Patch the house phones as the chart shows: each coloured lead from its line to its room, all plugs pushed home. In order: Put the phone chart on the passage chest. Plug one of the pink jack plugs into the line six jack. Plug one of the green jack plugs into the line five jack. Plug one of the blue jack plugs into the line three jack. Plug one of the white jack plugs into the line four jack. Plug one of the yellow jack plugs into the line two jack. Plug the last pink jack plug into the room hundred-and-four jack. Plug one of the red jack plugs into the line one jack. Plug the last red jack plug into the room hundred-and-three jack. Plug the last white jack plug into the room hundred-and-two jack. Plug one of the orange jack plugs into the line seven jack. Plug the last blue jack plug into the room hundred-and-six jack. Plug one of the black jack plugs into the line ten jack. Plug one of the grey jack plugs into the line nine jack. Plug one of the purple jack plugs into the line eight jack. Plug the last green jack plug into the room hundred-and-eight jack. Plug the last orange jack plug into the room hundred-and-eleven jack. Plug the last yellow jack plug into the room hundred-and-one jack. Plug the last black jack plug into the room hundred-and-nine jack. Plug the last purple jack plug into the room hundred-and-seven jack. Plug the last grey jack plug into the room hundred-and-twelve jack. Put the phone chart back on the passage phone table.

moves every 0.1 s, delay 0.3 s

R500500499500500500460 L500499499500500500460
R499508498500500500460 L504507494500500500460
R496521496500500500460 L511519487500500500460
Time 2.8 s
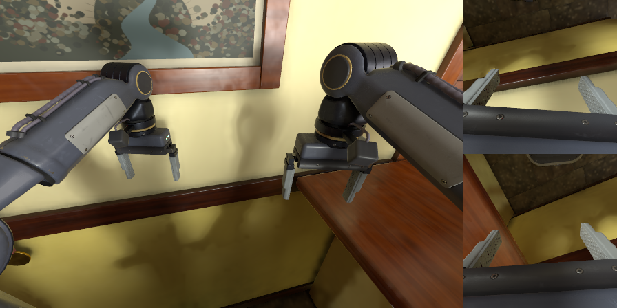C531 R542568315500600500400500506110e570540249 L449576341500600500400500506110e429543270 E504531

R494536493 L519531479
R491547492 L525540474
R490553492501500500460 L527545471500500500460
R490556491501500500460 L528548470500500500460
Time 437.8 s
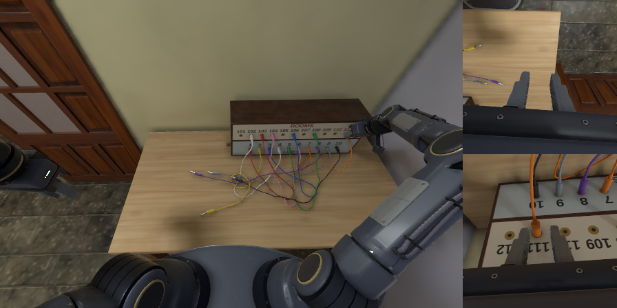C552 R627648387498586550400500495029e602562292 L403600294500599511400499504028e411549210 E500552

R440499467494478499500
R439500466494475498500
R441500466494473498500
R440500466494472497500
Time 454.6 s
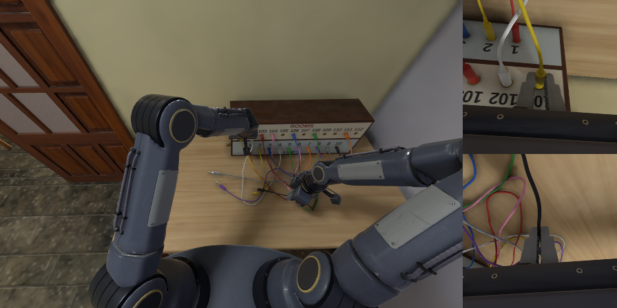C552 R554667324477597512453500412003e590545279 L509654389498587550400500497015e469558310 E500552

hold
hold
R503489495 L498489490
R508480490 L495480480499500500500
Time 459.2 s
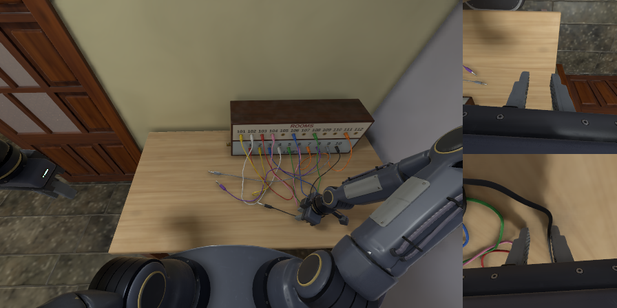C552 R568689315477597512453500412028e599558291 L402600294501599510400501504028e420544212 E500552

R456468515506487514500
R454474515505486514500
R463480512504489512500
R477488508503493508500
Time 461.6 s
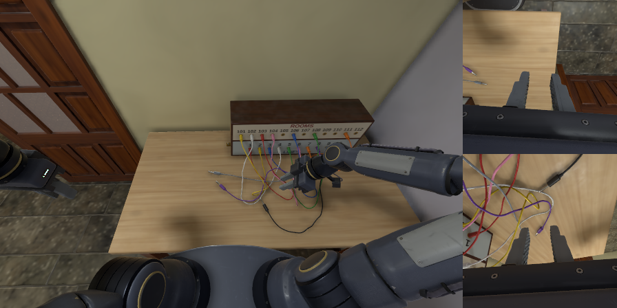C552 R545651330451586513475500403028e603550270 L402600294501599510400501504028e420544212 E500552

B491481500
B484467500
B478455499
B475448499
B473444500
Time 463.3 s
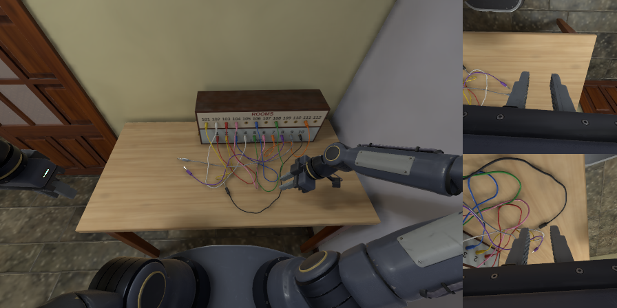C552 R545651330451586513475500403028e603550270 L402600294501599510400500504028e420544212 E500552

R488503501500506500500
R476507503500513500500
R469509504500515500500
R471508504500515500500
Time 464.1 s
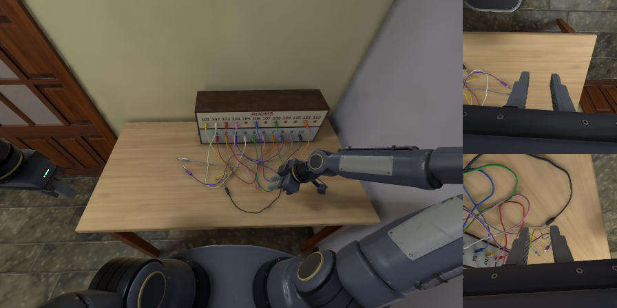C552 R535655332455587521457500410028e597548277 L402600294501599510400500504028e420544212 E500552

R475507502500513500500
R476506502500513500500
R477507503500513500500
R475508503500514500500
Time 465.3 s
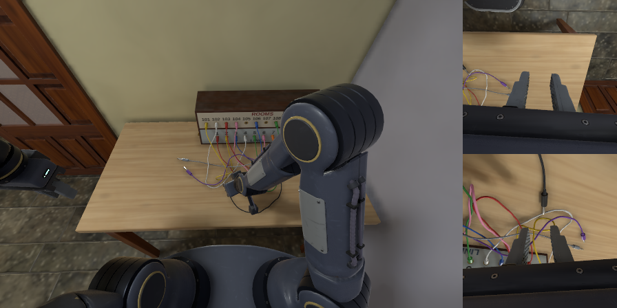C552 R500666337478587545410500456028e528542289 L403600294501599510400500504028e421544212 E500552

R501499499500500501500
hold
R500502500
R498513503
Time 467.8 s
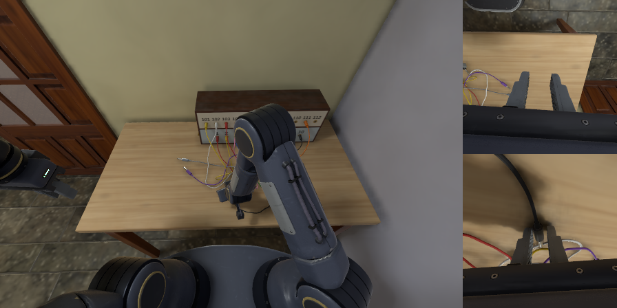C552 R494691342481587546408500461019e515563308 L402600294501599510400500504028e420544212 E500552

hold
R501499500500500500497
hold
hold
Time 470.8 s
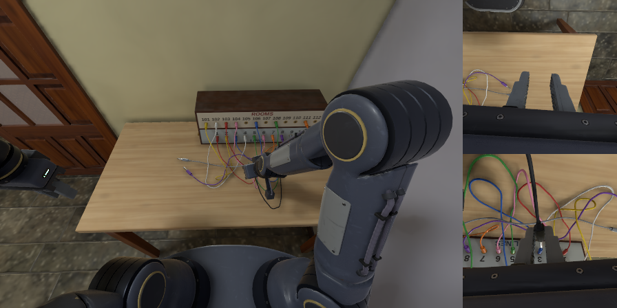C552 R522655350486587548404499472013e541537285 L402600294501599510400500504028e420544212 E500552

R548493546500508500500
R548497546500508500500
R549501547500508500500
R547505545501507500500
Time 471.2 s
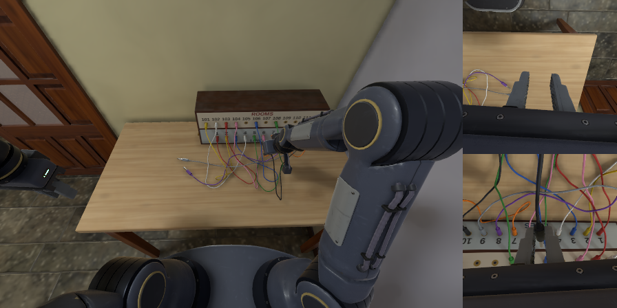C552 R543648371492587549401500484013e550539290 L402600294501599510400500504028e420544212 E500552

R539507542501506500500
R527508536501505500500
R513510530
R504511525
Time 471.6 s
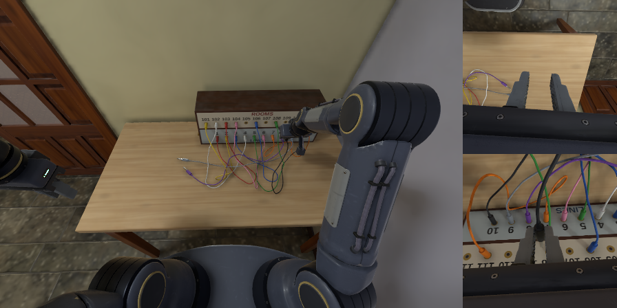C552 R560649388496587550400500494013e555545299 L402600294501599510400500504028e420544212 E500552

R500507515
hold
hold
hold
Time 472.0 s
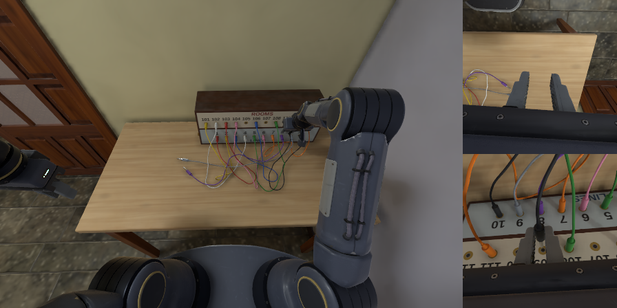C552 R565654401498587550400500497013e556555310 L402600294501599510400500504028e420544211 E500552

hold
hold
R500499502
R500498505
R500498507
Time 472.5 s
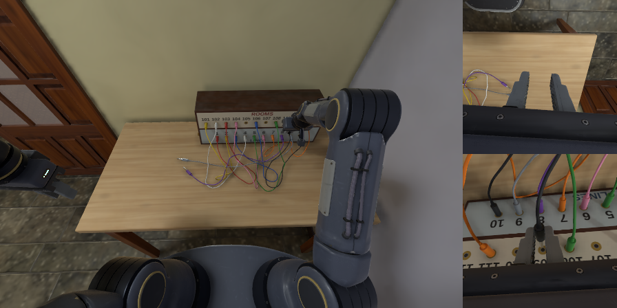C552 R565654401498586550400500497013e556555310 L402600294501599510400500504028e420544212 E500552

R500499507
R500499506
R500499505
R500499504
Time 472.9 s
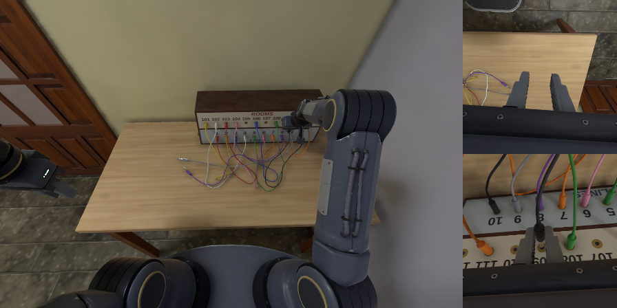C552 R565654404498587550400500497013e555556312 L402600294501599510400500504028e420544212 E500552

R500499504
hold
hold
R501499499
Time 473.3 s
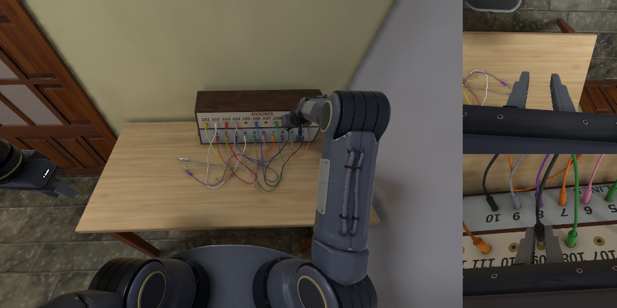C552 R565654406498587550400500497013e555558313 L402600294501599510400500504028e420544212 E500552

hold
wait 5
R501498503
R501499507
R501499510
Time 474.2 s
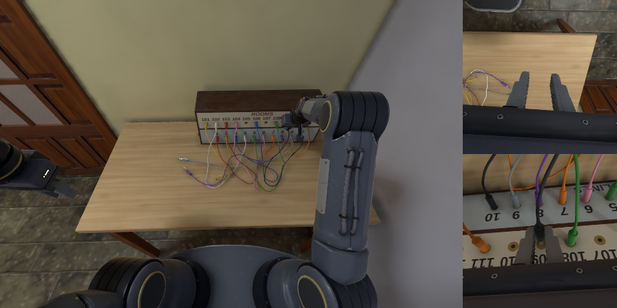C552 R565654406498587550400500497013e555558313 L402600294501599510400500504028e420544212 E500552

R501499512
R501499512
R501498512e494508506
R501498514e494508507
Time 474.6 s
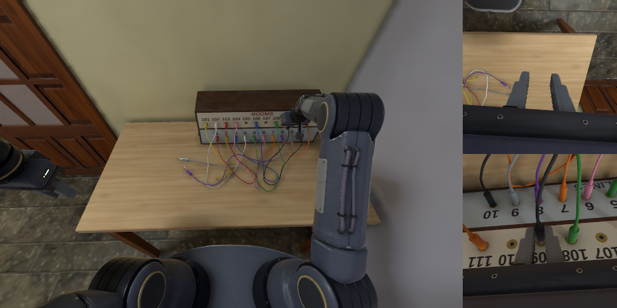C552 R565653409498587549400499496013e555559315 L402600294501599510400500504028e420544212 E500552

R501498515e496507506
R501497512e499505504
R501497511
hold
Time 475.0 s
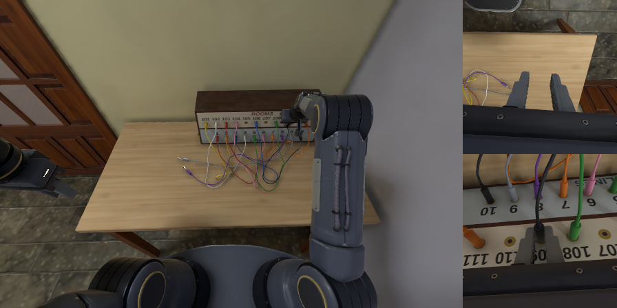C552 R565654412498587548400499496013e553562317 L402600294501599510400500504028e420544212 E500552

hold
hold
R501497506
R501498502
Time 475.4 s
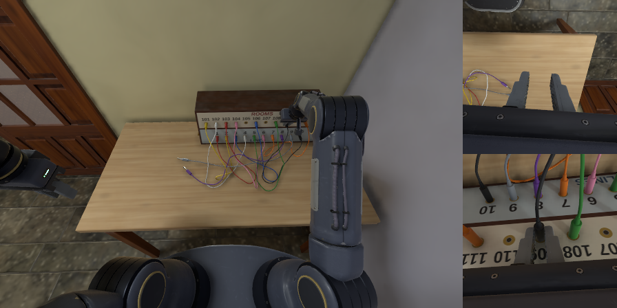C552 R565654413498588547400499496013e553564319 L402600294501599510400500504028e420544212 E500552

R501498500
R501498499502500500516
R501498499
hold
hold
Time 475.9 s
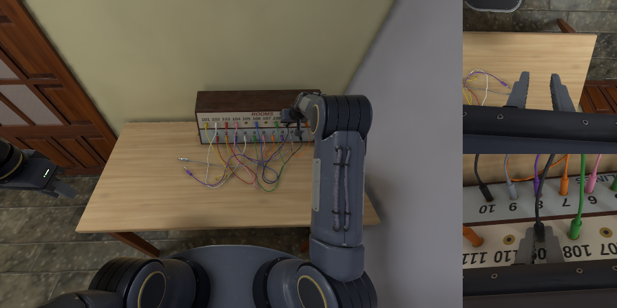C552 R565654412498587549400500497013e553562317 L402600294501599510400500504028e420544212 E500552

hold
R500500498
hold
hold
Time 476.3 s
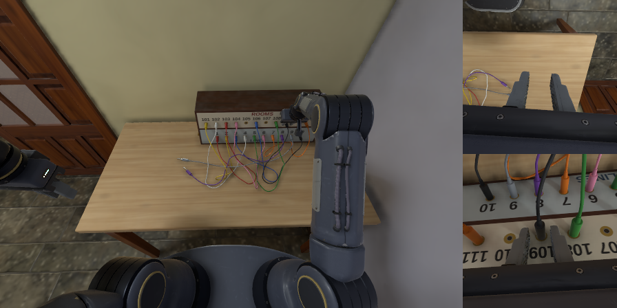C552 R565653412498587550400500497029e553562317 L402600294501599510400500504028e420544212 E500552

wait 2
R500490489
R498482478
R493480465
R488487455500499500500
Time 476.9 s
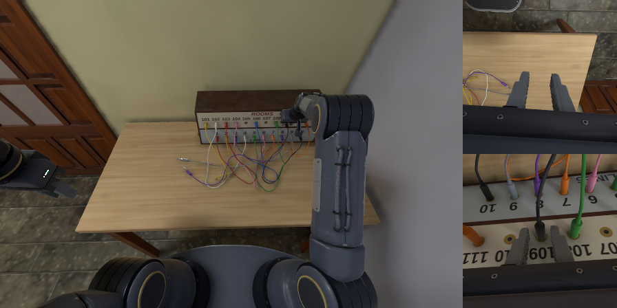C552 R565652410498587550400500497029e553560315 L402600294501599510400500504028e420544211 E500552

R481495447500498500500
R477502442500497500500
R472505439500496500500
R469506441500495499500
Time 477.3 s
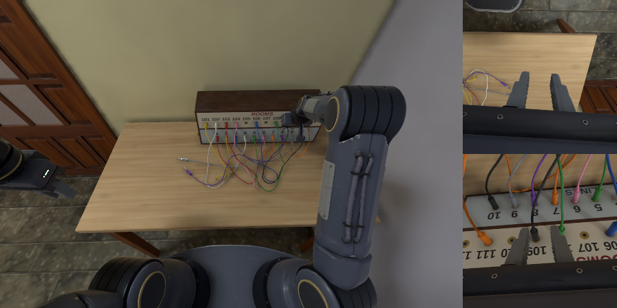C552 R560647394497586550400500495029e553548303 L402600294501599510400500504028e420544212 E500552

R462507447499493500500
R454508452499491500500
R448509461499488500500
R442510468500486500500
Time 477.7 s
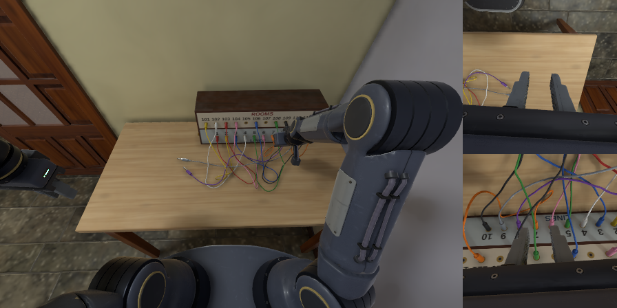C552 R547649370494586550401500488029e551539290 L402600294501599510400500504028e420543212 E500552

R437511478500484500500
R435510486500483500500
R433510492499481500500
R432510496499481501500
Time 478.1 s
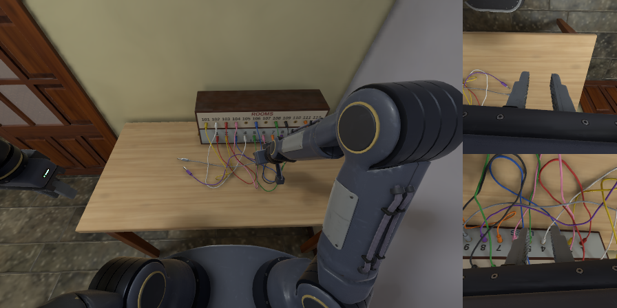C552 R527653358487586549404500472029e546537287 L402600294501599510400500504028e420544212 E500552

R434511497500482501500
R433511497500482501500
R433511501500483500500
R434511506500485500500
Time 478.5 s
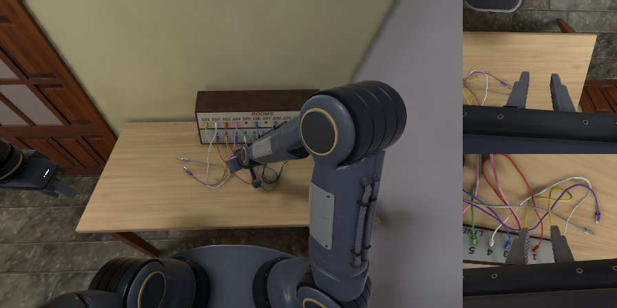C552 R496658355473587542416500446029e533542292 L402600294501599510400500504028e420544212 E500552

R436513512500488501500
R442512517500491501500
R453511517500494501500
R468507512501496501500e478519505
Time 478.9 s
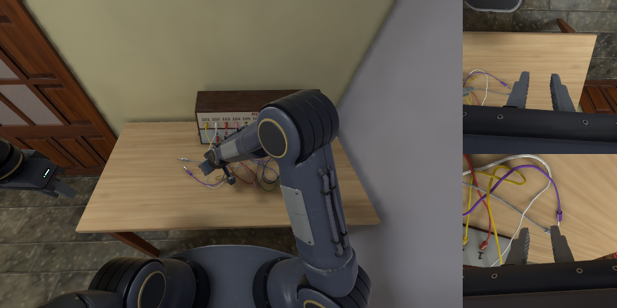C552 R472663356466587536428500431029e523548297 L403600294501599510400500504028e420544212 E500552

R484503506e487510501
hold
R501498500500500500500
R502499500
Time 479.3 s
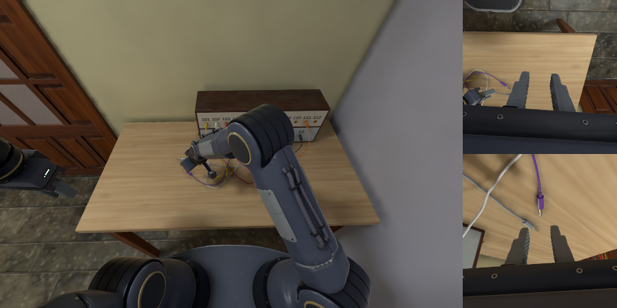C552 R454667362463587533434500425029e512559301 L403600294501599510400500504028e420543212 E500552

hold
hold
hold
R497510502500501500500
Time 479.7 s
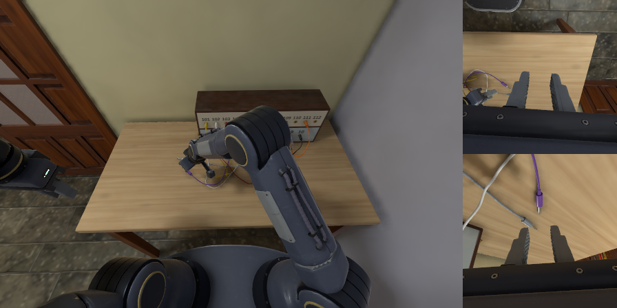C552 R453667362463587533434500425029e510559302 L403600294501599510400500504028e420544212 E500552

R493523505500503500500
R491534508500504500500
R490537509500504500500
R493533507500503500500
R496526503501502501500
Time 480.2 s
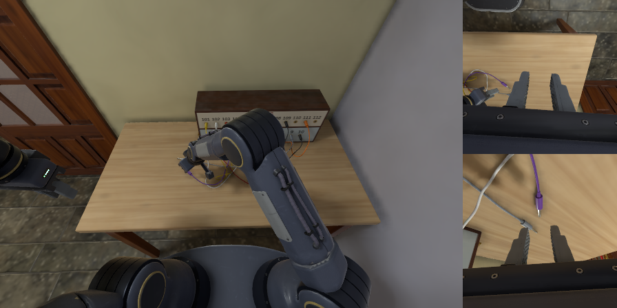C552 R452671364463587533433500426029e508563303 L403600294501599510400500504028e420544212 E500552

R499521500501501501500
R501518499
R501511500
hold
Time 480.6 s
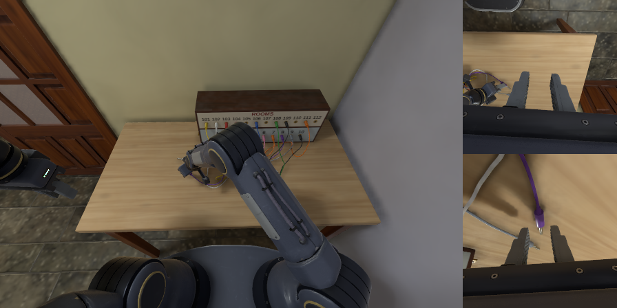C552 R449685366465587535430500429029e502574307 L403600294501599510400500504028e421544212 E500552

R500499499
R500498498500500500471
hold
hold
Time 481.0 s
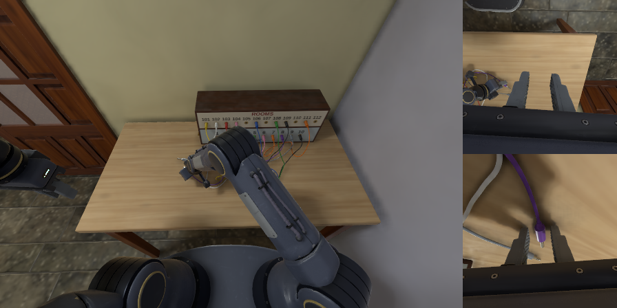C552 R448691367465587535429500429029e501578309 L403600294501599510400500504028e420544212 E500552

hold
hold
hold
hold
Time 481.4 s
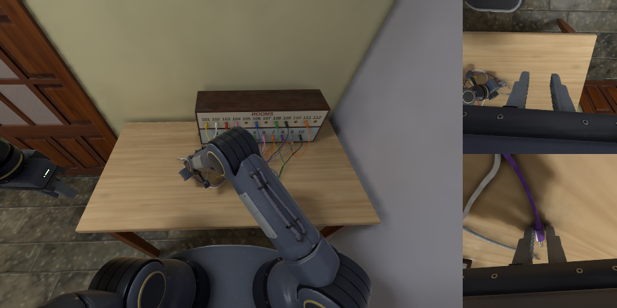C552 R448691366465587535429500429013e501578308 L403600294501599510400500504028e420544212 E500552

hold
R501485499
R502469500
R505456501
R510453502500501500500
R519449504500503500500
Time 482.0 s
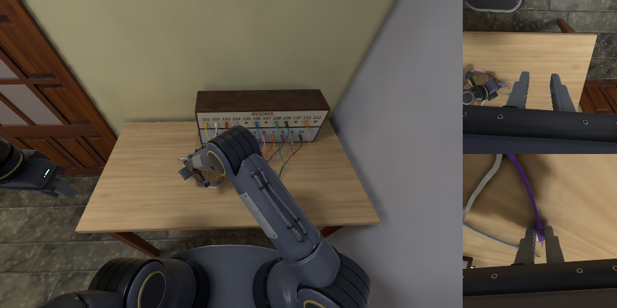C552 R448687366464586535429500429013e501577308 L403600294501599510400500504028e420544212 E500552

R530445507500504500500
R540448510500506500500
R547452512500509500500
R554461514500512499500
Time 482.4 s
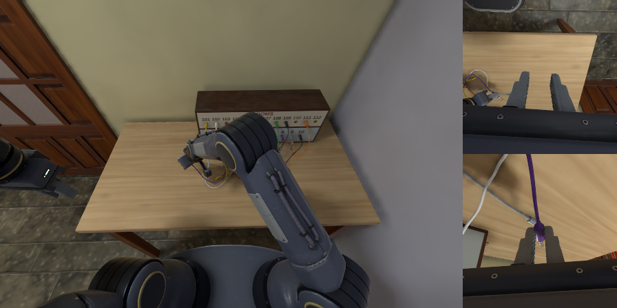C552 R454667368465586536428500431013e506564302 L403600294501599510400500504028e421544212 E500552

R559469516500514499500
R563480517500517500500
R566489517500519500500
R568495518500520500500
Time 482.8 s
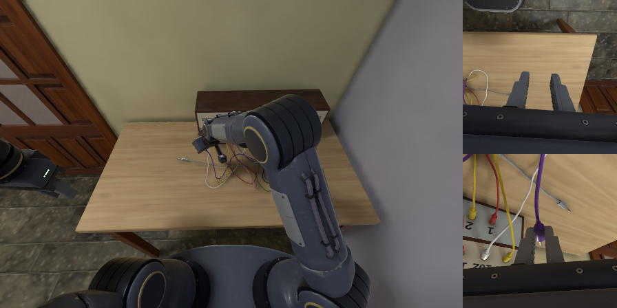C552 R473649374471586541419500442013e518550296 L403600294501599510400500504028e420544212 E500552

R568497518500520500500e509498501
R568500517500520500500
R568501517500519500500
R567505516500516499500
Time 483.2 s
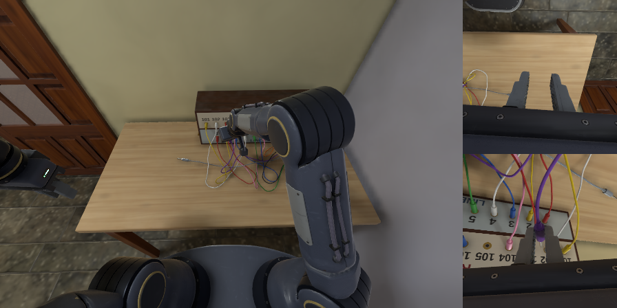C552 R500645381482587547406500465013e526545294 L402600294501599510400500504028e420544212 E500552

R566509517500513499500
R553512518501509500500
R541514520501506500500
R523514523
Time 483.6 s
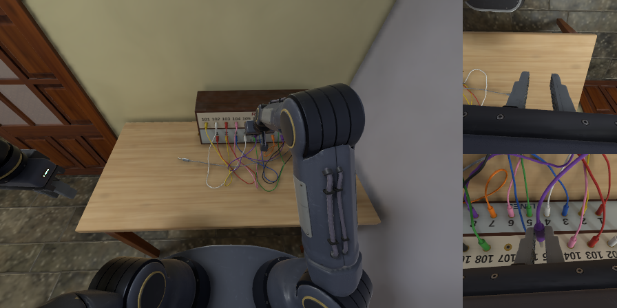C552 R531647389496587550400500491013e533547299 L402600294501599510400500504028e420544212 E500552

R508511522
R501507514500500500500
hold
hold
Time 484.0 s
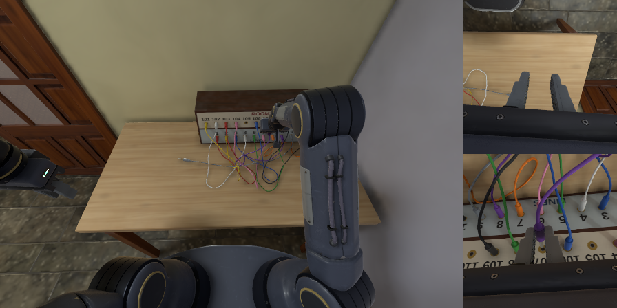C552 R541652398498587550400500497013e538551306 L402600294501599510400500504028e420544212 E500552

hold
hold
hold
R500499503
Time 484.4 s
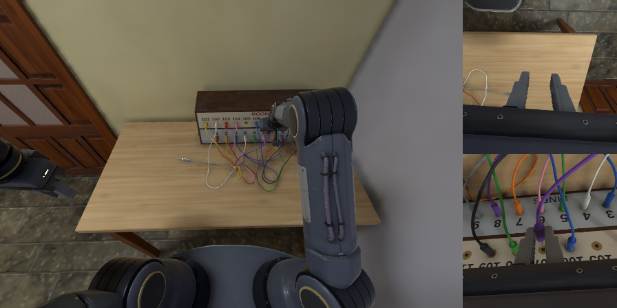C552 R541654400498587550400500497013e538554309 L402600294501599510400500504028e420544212 E500552

R499499506
R500499507
R500499507
R501499506
R500499505
